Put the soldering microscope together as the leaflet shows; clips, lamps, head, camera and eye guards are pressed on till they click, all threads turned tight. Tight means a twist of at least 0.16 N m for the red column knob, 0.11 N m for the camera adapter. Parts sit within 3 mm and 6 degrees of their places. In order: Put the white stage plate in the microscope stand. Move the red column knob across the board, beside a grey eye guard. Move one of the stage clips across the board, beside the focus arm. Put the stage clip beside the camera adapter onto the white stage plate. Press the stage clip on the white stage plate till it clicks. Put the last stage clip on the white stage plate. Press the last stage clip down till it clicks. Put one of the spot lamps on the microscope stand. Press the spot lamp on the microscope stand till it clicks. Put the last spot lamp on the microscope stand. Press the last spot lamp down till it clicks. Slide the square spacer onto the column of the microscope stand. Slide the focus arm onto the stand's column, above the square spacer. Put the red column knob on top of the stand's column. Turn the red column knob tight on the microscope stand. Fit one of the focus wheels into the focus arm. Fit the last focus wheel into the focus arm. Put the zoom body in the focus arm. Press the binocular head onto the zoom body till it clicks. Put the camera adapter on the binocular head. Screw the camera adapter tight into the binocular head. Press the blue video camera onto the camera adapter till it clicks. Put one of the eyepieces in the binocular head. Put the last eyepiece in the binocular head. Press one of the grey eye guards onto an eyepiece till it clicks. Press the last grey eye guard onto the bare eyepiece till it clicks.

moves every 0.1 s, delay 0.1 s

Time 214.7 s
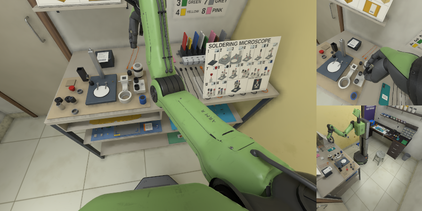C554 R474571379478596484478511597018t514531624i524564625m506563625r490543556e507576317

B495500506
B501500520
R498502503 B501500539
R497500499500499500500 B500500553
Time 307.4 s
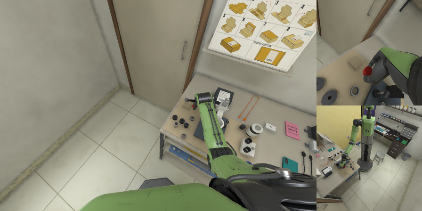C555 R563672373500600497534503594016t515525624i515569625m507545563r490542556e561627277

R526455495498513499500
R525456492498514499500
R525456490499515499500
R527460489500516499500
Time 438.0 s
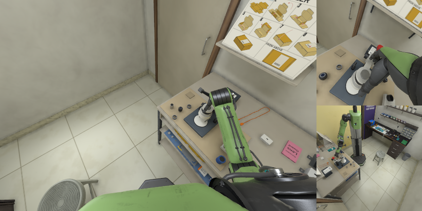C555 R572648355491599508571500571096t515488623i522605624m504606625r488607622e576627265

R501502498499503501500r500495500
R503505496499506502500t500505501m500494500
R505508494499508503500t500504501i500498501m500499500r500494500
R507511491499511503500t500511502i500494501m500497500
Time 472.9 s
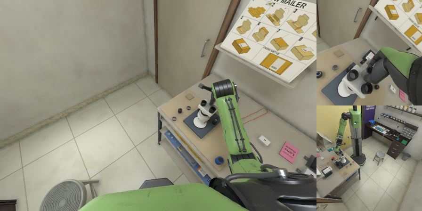C555 R575642358501600500561499579017t515525625i516569625m506545570r490541562e576624272

Rt486504500i513496500
Rt485507500i514493500
Rt491508499i508492499
Rt500510499i500491499
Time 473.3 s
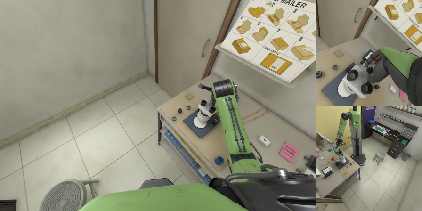C555 R575642358501600500561499579011t500529625i530564626m506545570r490541562e576624272

Rt508512498i495488497
Rt510512499i493488497
Rt511507500i495491498
Rt511507499i495492497
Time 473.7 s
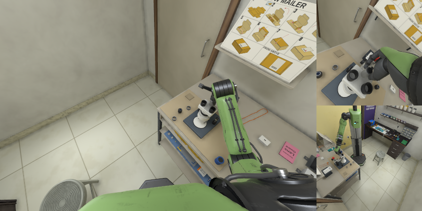C555 R575642358501600500561499579002t501535624i528558625m506545570r490541562e576624272

Rt512507499i495492497
Rt512508498i494492496
Rt512509497i493491496
Rt512510497i493491496
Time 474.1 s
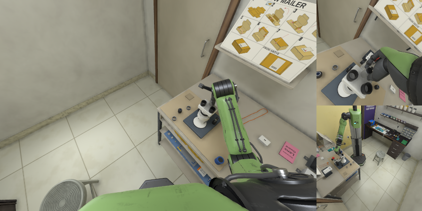C555 R575642358501600500561499579007t505532625i525561626m506545570r490541562e576624272

Rt511511496i494490496
Rt510512496i496489496
Rt509513496
Rt503499500i498502500
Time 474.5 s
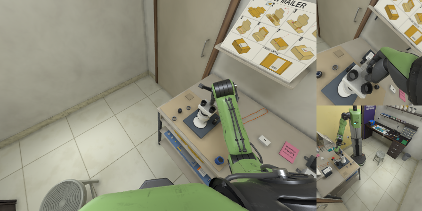C555 R575642358501600500561499579011t514529624i516564625m506545570r490541562e576624272

Rt501496500i499505500
Rt500496500i501505500
Rt495498500i506503500
Rt489502500i511498500
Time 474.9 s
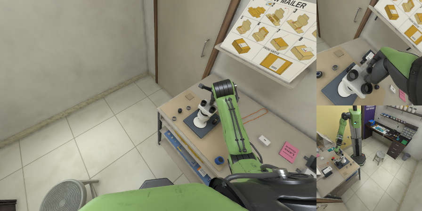C555 R575642358501600500561499579017t515525625i516569625m506545570r490541562e576624272

Rt485506500i514494500
Rt488508500i510492500
Rt496509499i504492499
Rt505511499i497489498
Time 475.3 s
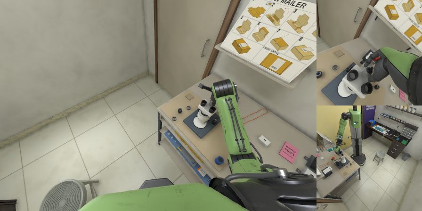C555 R575642358501600500561499579008t499531625i531563626m506545570r490541562e576624272

Rt510513498i493487496
Rt511507500i494491498
Rt511507499
Rt511507499i495492497
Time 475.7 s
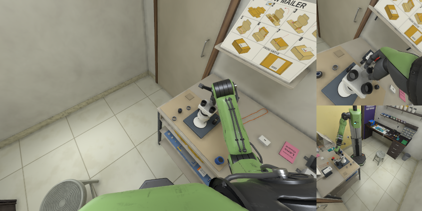C555 R575642358501600501561499579003t502534625i528559626m506545570r490541562e576624272

Rt511508498i494492496
Rt512508497i494491496
R499500500500500500500t512509497i493491496
Rt512511496i494490496
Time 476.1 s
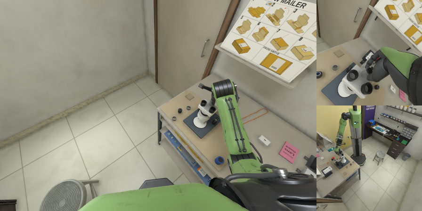C555 R575642358501600500561499579007t506531624i524562626m506545570r490541562e576624272

R500500499t512512496i495489496
Ri497489496
Rt504499500i497501500
Rt502497500i499504500
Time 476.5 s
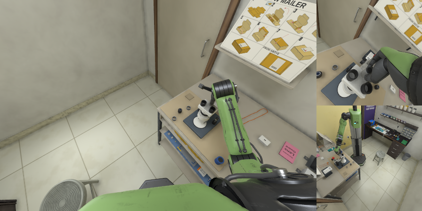C555 R575642358501600501561499579011t515529624i515565625m506545570r490541562e576624272

Rt501495500i500505500
Rt497497500i503503500
Rt491500500i509500500
Rt485505500i513496500
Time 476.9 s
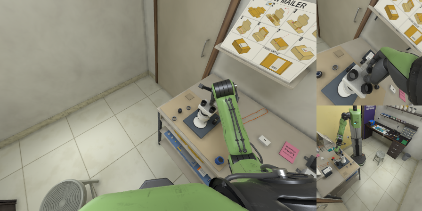C555 R575642358501600501561499579017t512525624i519569626m506545570r490541562e576624272

Rt486508500i514493500
Rt492508500i507492500
Rt502510499i499490498
Rt509512499i494487497
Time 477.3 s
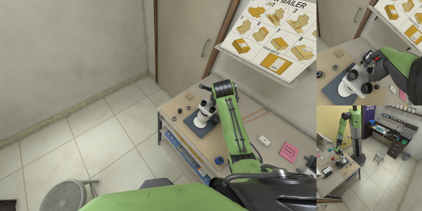C555 R575642358501600501561499579004t499533625i531560625m506545570r490541562e576624272

Rt510512498i493488496
Rt510507499i494491497
Rt510507499
Rt511507499i494492497
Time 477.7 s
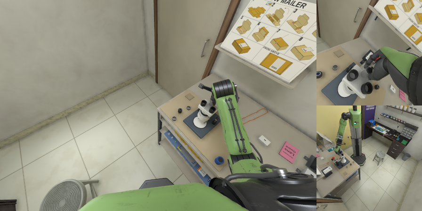C555 R575642358501600501561499579003t502535624i528559625m506545570r490541562e576624272

Rt512508498i494492496
Rt513509497i494491496
Rt512509497i494490496
Rt511511496i494489496
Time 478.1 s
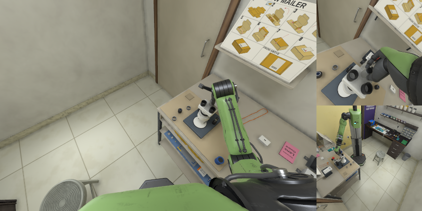C555 R575642358501600501561499579009t509531625i522563626m506545570r490541562e576624272

Rt510512496
Rt508513496
Rt502498500i498503500
Rt501495500i499505500
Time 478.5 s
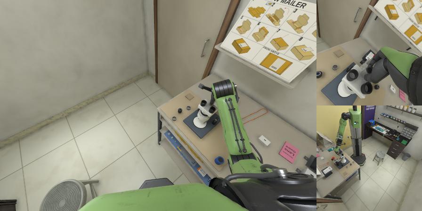C555 R575642358501600501561499579011t515529625i516564625m506545570r490541562e576624272

Rt498496500i501505500
Rt493498500i507502500
Rt487503500i512498500
Rt485507500i514494500
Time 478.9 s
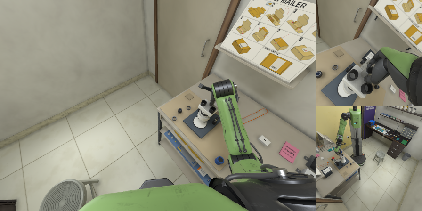C555 R575642358501600501561499579017t511525625i519569625m506545570r490541562e576624272

Rt490508500i510492500
Rt498510499i502491499
Rt507512499i496488498
Rt510513498i493487496
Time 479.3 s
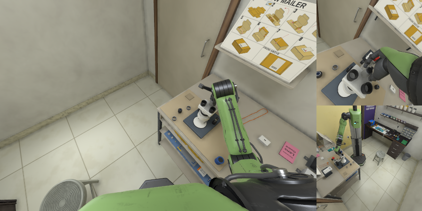C555 R575642358501600501561499579002t501535624i530559625m506545570r490541562e576624272

Rt511507499i494491497
hold
Rt511507499i494492497
Rt511508498i494491496
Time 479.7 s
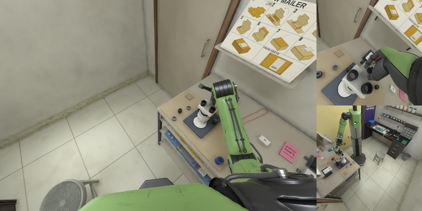C555 R575642358501600501561499579003t503534624i527560626m506545570r490541562e576624272

Rt512508497i494491496
Rt512509497i494490496
Rt512511496i494490496
R499500500t511512496i495489496
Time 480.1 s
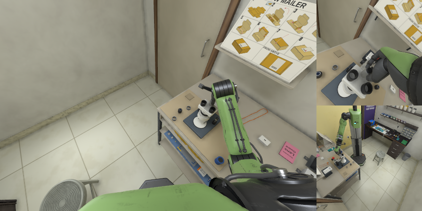C555 R575642358501600501561499579009t509530624i521563626m506545570r490541562e576624272

hold
Rt503499500i497502500
Rt502496500i499504500
Rt501496500i500505500
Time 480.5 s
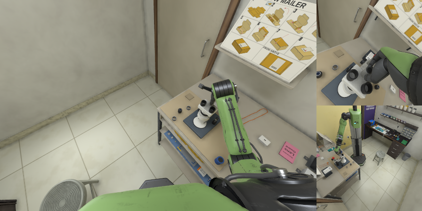C555 R575642358501600501561499579012t514528624i516565625m506545570r490541562e576624272

Rt496497500i504503500
Rt490501500i510499500
Rt485505500i514495500
Rt486508500i512493500
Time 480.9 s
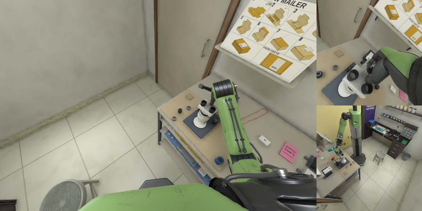C555 R575642358501600501561499579015t506526625i525567626m506545570r490541562e576624272

Rt494509499i505492499
Rt504511499i498490498
Rt510513499i493487497
Rt511508500
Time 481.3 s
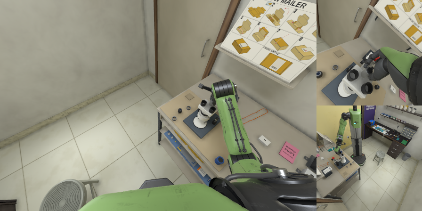C555 R575642358501600501561499579002t500535624i530559625m506545570r490541562e576624272

Rt511507499i495492497
Rt511507499i495492497
Rt511507498i494492496
Rt512508497i494492496
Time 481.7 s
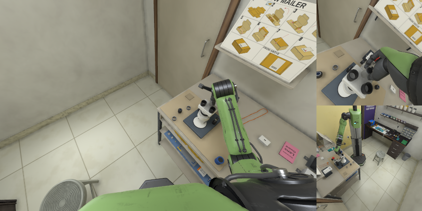C555 R575642358501600501561499579005t504533625i526560626m506545570r490541562e576624272

Rt512509497i493491496
Rt512510496i494490496
Rt512512497i495489497
Rt510513496i497489496
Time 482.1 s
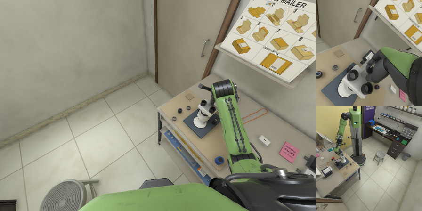C555 R575642358501600501561499579010t511529624i518564625m506545570r490541562e576624272

Rt505500500i497501500
Rt502497500i498503500
Rt501495500i499505500
Rt498497500i502503500
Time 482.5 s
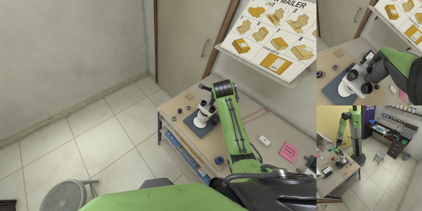C555 R575642358501600501561499579015t515526624i515567626m506545570r490541562e576624272

R500500500t492499500i508501500
Rt486504500i513496500
Rt486507500i514493500
Rt491509499i508492499
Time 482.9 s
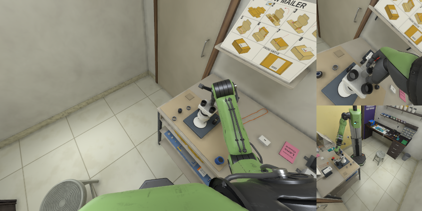C555 R575642358501600501561499579013t502527625i528565626m506545570r490541562e576624272

Rt500510499i500491498
Rt508512499i495488497
Rt510512499i493488497
Rt511507500i495491498
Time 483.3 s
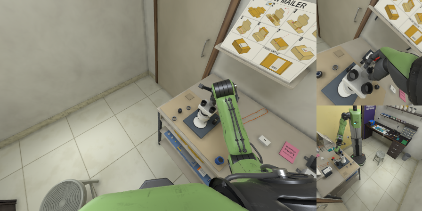C555 R575642358501600501561499579002t501535624i529558625m506545570r490541562e576624272

Rt511507499i495492497
Ri494492497
Rt512508497
Rt512509497i493491496
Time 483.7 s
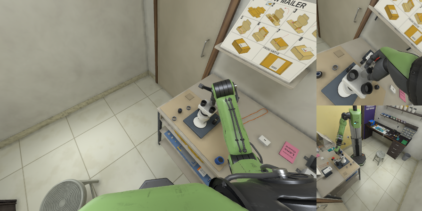C555 R575642358501600501561499579005t504533625i526560626m506545570r490541562e576624272

Rt513510497i494491496
Rt512511497i494490496
Rt511513496i496489496
Rt509513496i497488496
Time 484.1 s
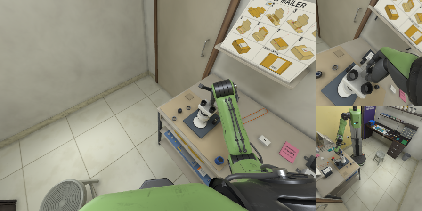C555 R575642358501600501561499579010t511529625i518564626m506545570r490541562e576624272

Rt503498500i497502500
Rt502496500i499505500
Rt499496499i501505500
Rt495498500i506503500
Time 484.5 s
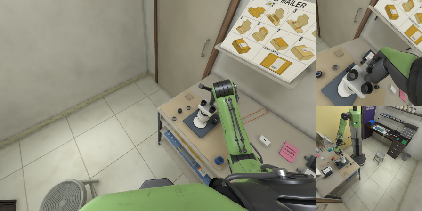C555 R575642358501600501561499579015t515526625i515567625m506545570r490541562e576624272

Rt488502500i511498500
Rt485506500i514494500
Rt488508500i511492500
Rt496509499i504492499
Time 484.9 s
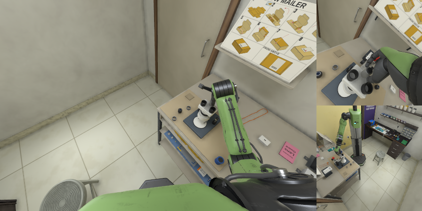C555 R575642358501600501561499579010t500529625i530564626m506545570r490541562e576624272

Rt505511499i497489498
Rt510513498i493487496
Rt511507500i494491498
hold
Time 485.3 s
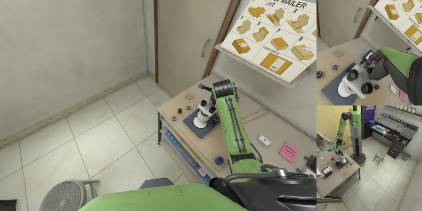C555 R575642358501600501561499579000t502536624i529558625m506545570r490541562e576624272

Rt511506499i495492497
Rt511507498i494492496
Rt511508497i493491496
Rt512509497i493491496
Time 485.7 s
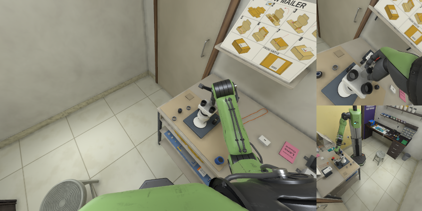C555 R575642358501600501561499579007t505532624i524562626m506545570r490541562e576624272

Rt512511496i494490496
Rt511512496i495489496
Rt510513496
Rt503499500i497501500
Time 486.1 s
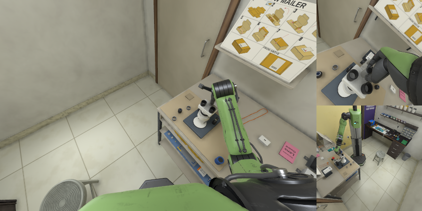C555 R575642358501600501561499579011t514529624i516564625m506545570r490541562e576624272

Rt502497500i499504500
Rt501496500i500505500
Rt497497500i503503500
Rt490500500i509500500
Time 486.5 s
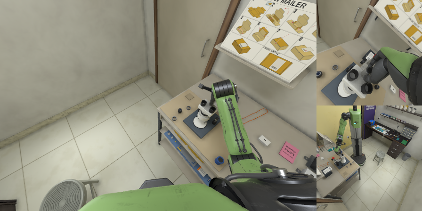C555 R575642358501600501561499579016t515526624i515568625m506545570r490541562e576624272

Rt485504500i513496500
Rt486507500i514493500
Rt493509499i507492499
Rt502511499i499490498
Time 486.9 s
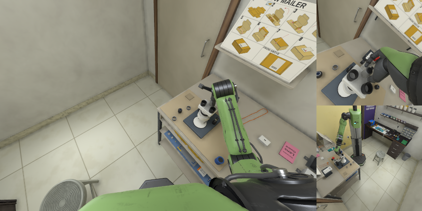C555 R575642358501600501561499579011t500529625i530564626m506545570r490541562e576624272

Rt509513499i494488497
Rt510512499i494488497
Rt511507500i495492498
Rt511507499i494492497
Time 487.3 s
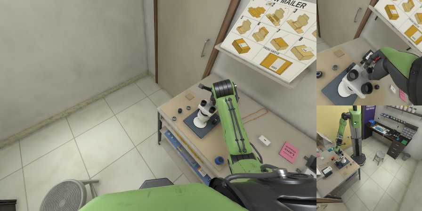C555 R575642358501600501561499579001t501535624i529558625m506545570r490541562e576624272

Rt512507498
Rt512508497i494492496
Rt512509497i494491496
Rt512510497i493491496
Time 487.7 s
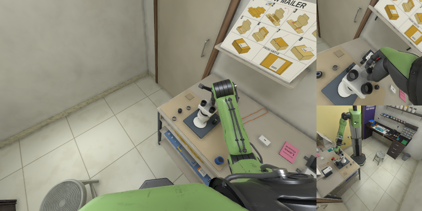C555 R575642358501600501561499579007t506531624i524562625m506545570r490541562e576624272

Rt512511496i494490496
Ri495489496
hold
Rt502498500i498503500
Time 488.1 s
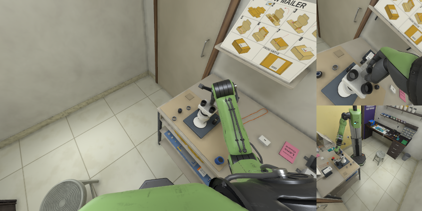C555 R575642358501600501561499579011t514529624i515564625m506545570r490541562e576624272

Rt501496500i500505500
Rt499496500i502505500
Rt494498500i507502500
Rt487502500i512498500
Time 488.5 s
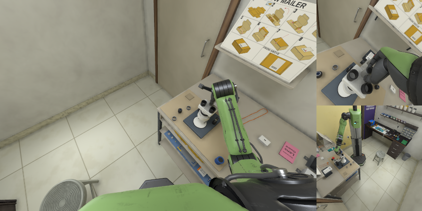C555 R575642358501600501561499579017t513525624i518569625m506545570r490541562e576624272

Rt485507500i514494500
Rt489508500i509492500
Rt498510499i502491499
Rt506512499i495488498
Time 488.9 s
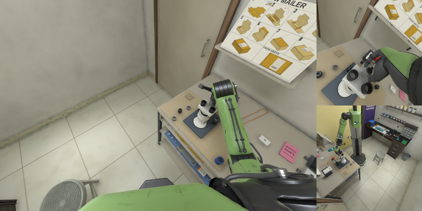C555 R575642358501600501561499579006t499532624i531561625m506545570r490541562e576624272

Rt510513499i493487497
Rt511507500i495491498
Rt511507499i495492497
Rt512507498i495492496
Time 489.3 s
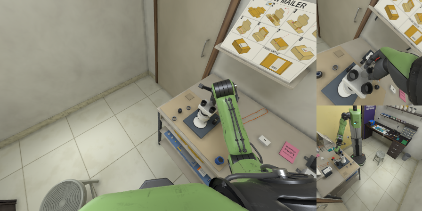C555 R575642358501600501561499579002t502535625i528559626m506545570r490541562e576624272

R500501500t512508498i494492496
Rt512509497i494491496
Rt512510497i493491496
Rt512511496i494490496
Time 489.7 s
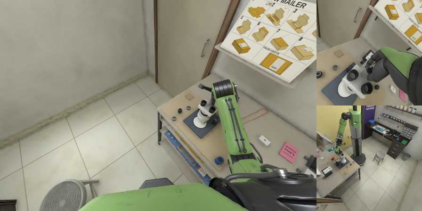C555 R575642358501600501561499579008t507531624i522563626m506545570r490541562e576624272

Rt511512496i495489496
Rt510513496
Rt504499500i498501500
Rt502496500i499504500
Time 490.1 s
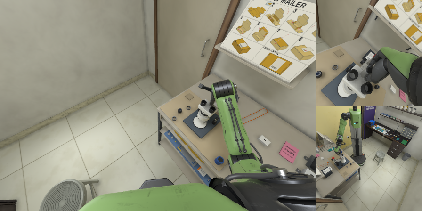C555 R575642358501600501561499579011t514529624i516564625m506545570r490541562e576624272

Rt500496500i500505500
Rt496497500i504503500
Rt490501500i510500500
Rt485505500i514495500
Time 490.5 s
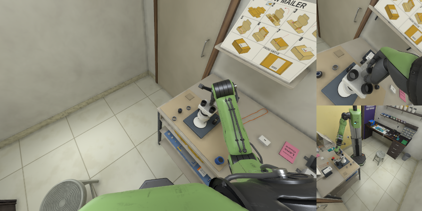C555 R575642358501600501561499579017t513525624i518569625m506545570r490541562e576624272

Rt486508500i512493500
Rt494509500i505492500
Rt504511499i498489498
Rt510513499i493487497
